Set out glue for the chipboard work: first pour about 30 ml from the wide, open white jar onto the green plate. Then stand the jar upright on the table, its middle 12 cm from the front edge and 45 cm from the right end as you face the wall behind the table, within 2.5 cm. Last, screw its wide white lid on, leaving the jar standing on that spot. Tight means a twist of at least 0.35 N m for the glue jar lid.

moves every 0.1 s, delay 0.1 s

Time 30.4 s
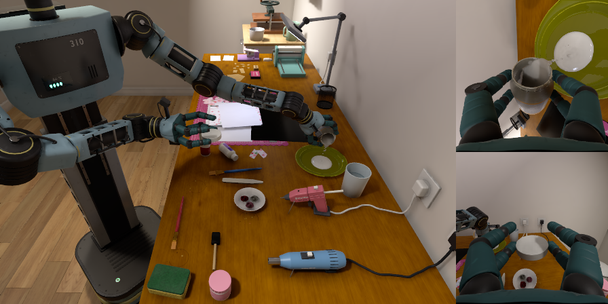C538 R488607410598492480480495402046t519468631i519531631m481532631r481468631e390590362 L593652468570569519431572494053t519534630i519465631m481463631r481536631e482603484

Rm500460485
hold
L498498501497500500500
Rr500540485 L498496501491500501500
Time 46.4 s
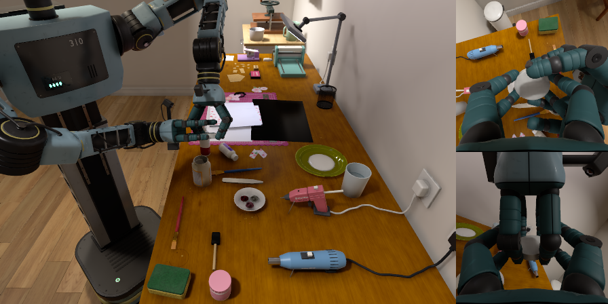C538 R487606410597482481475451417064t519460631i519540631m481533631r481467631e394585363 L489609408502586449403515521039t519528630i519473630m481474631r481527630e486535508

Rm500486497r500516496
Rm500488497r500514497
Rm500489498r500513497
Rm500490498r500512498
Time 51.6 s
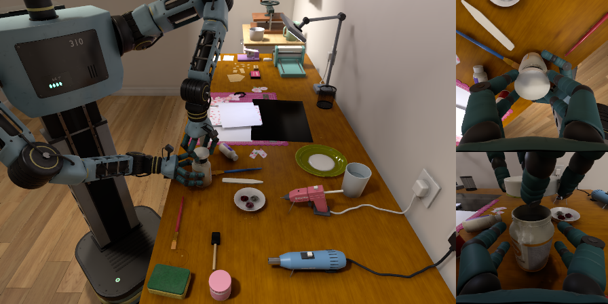C538 R476664434598521507507500400077t519453631i519547631m481547631r481453631e384611379 L478645434500600500423500437039t519528630i519473630m481474631r481527630e492537487

hold
Rt500506500i500494500m500494500r500506500
Rt500512500i500488500m500488500r500512500
Rt500512500i500488500m500488500r500512500
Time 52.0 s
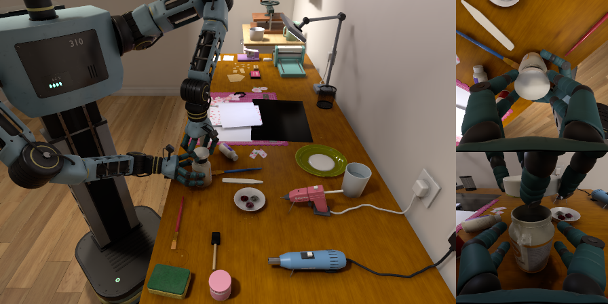C538 R476665434598521507507500400073t519456631i519545631m481545631r481455631e384611379 L478645434500600500423500437039t519528630i519473630m481474631r481527630e492537487

Rt500502500i500495500m500496500r500505500
Rt500509499i500484498m500484498r500516498
Rt500519496i500470493m500470493r500530493
Rt500526493i500462488m500461488r500538488
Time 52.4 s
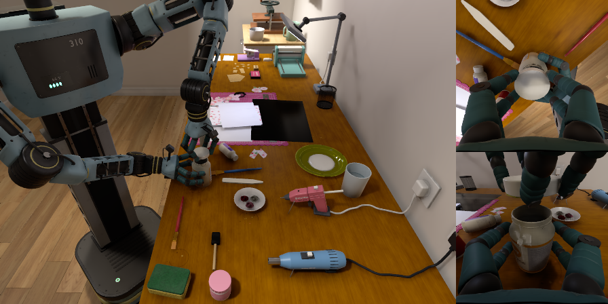C538 R476665434598521507507500400059t519462631i519537631m481538631r481463631e384611379 L478645434500600500423500437039t519528630i519473630m481474631r481527630e492537488

Rt500525494i500463489
Rr500537489 Li501521493m501520493r501480493
Rt500523495r500536489 Li501521493m501520493r501480493
Rm500463489 Li501521493m501520493r501480493
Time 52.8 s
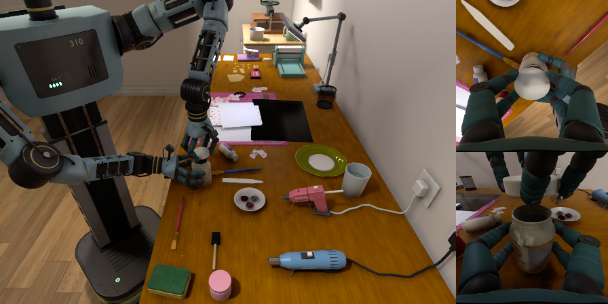C538 R476665434598521507507500400057t519464630i519537631m481537631r481464631e384611379 L478645434500600500423500437039t519528630i519473630m481474631r481526630e492537488

Li501521493m501520493r501480493
Li501521494m501520494r501480494
Li501521493m501520493r501480494
L498500500i501521493m501520493r501480494
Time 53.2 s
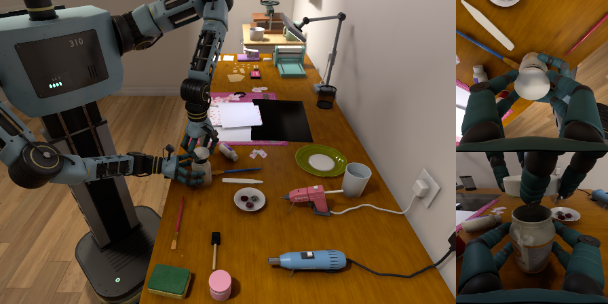C538 R476665434598521507507500400057t519464630i519537631m481537631r481464631e384611379 L478645434500600500423500437039t519528630i519473630m481474630r481526630e492537487

L498501500500498500500i501521493m501520493r501480494
L498503500500496500500i501521494m501520494r501480494
L499506500500492500500i501521493m501520494r501480494
L498508501500490500500i501521493m501520494r501480494
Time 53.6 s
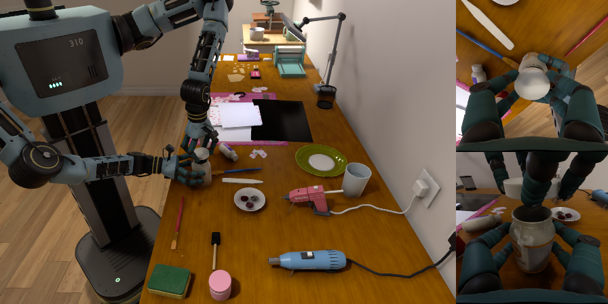C538 R476665434598521507507500400057t519464630i519537631m481537631r481464631e384611379 L478646434500600500425500434039t519528630i519473630m481474630r481526630e492537487

L498511501500488500500i501521493m501520494r501480494
L498512501500489500500i501521494m501520494r501480494
L498512500500490499500i501521494m501520494r501480494
L498510500500493499500i501521493m501520494r501480494
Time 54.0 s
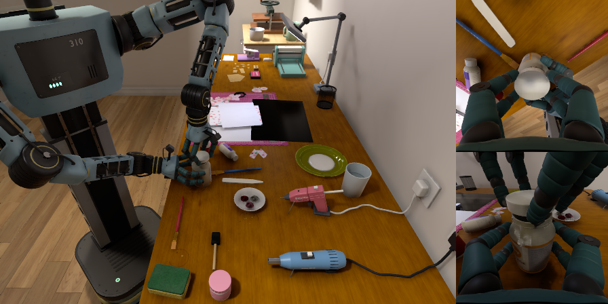C538 R476665434598521507507500400057t519464630i519537631m481537631r481464631e384611379 L478650435500600500434500425039t519528630i519473630m481474630r481526630e493539485

L499507500500495499500i501521493m501520494r501480494
L499505500500499500500i502522493m502520494r502480494
L499504500500510500500i502522493m502520494r502481494
L499504500500523500500i502522493m502520494r502481494
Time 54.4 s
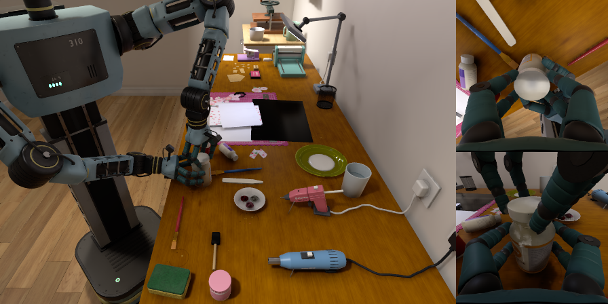C538 R476665434598521507507500400057t519464630i519537631m481537631r481464631e384611379 L477651434500600500437500422039t519528630i519473630m481473630r481526630e493540484

L499504500500540500500i502522493m502521493r502481494
L499503501500554500500i502522493m502520494r502481495
L500501501500563499500i502521493m502520494r502480494
L500501501500566499500i502521493m502520494r502480494
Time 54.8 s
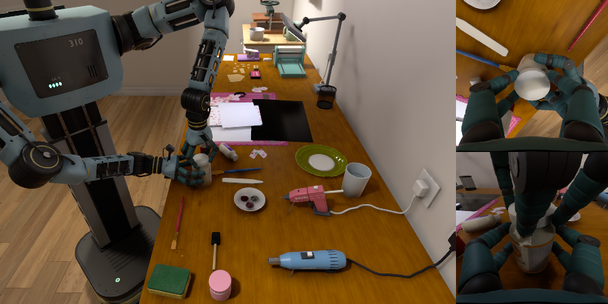C538 R476665434598521507507500400057t519464630i519537631m481537631r481464631e384611379 L477652434500600500408500460039t519528630i519473630m481474630r481527630e493540483

L500500501500567500500i502521494m502520494r502479494
L499500500501567500500i502521494m502520494r502479494e501503501
L499500500500567500500i502521494m502520494r502479494
L499500501500567500500i502521493m502520494r502480494
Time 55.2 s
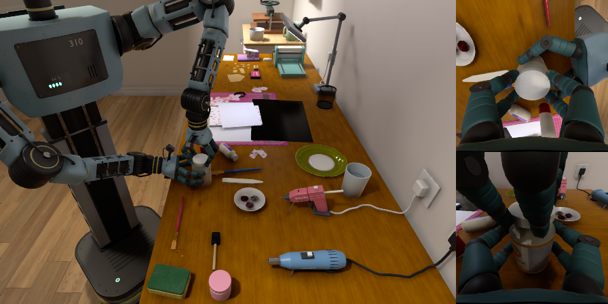C538 R476665434598521507507500400057t519464630i519537631m481537631r481464631e384611379 L477652434500600500407500537039t519528630i519473630m481474630r481527630e492539481

L499500501500567500500i502521493m502520494r502480494
L499500501501567500500i502521493m502520494r502480494
L499500500501567500500i502521493m502520494r502480494e502503503
L499500501500566500500i502522493m502520494r502480494
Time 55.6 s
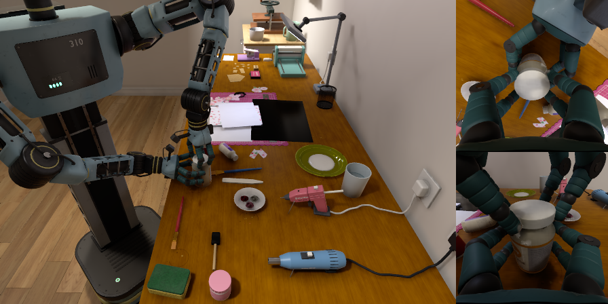C538 R476665434598521507507500400057t519464630i519537631m481537631r481464631e384612379 L477652434500600500462500592039t519528630i519473630m481474630r481527630e492538481

L499500501500566500500i502522493m502520494r502480494
Rt500522495i500464489m500464489r500535489 L499500501500566500500i502522493m502520494r502480494
L499500501501567500500i502522493m502520494r502480494
L499499500501566500500i502522493m502520494r502480494e501502501
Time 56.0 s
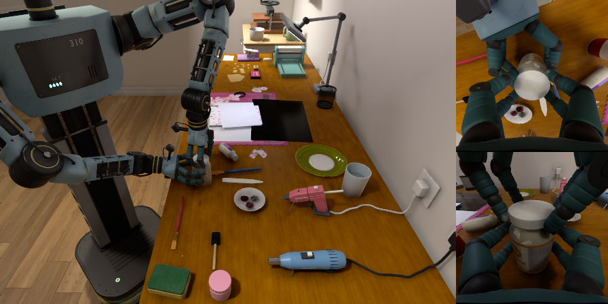C538 R476665435598521507507500400057t519464630i519537631m481537631r481464631e384611379 L477653434500600500539500592039t519528630i519473630m481473630r481526630e493539481

L499499501500566499500i502522493m502520494r502480494e501505504
L499499501500566499500i502522493m502521494r502480494
R498499499500498500500 L499499502500567499500i502522493m502521494r502480494
R498499498500496500500 L499499501501567500500i502522493m502521493r502480494
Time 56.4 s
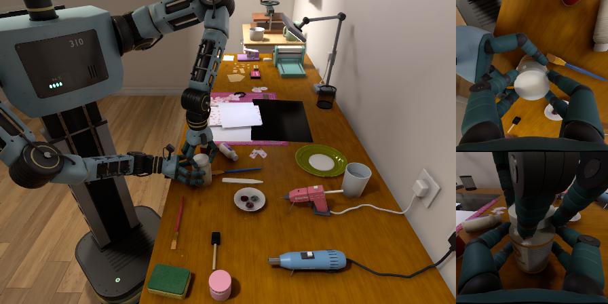C538 R477665435598521507507500400057t519464630i519537631m481537631r481464631e384612379 L477653434500600499593500537039t519528630i519473630m481473631r481526630e493539482

R498500498500492500500 L499499500501566500500i502522493m502521493r502480494e500499498
R498500497500490500500 L499499500501566499500i502522493m502521493r502480494e502505504
R498500497500487500500 L500499501500566499500i502522493m502521493r502480494
R499499498500486500500 L500499501500566499500i502522493m502521493r502480494
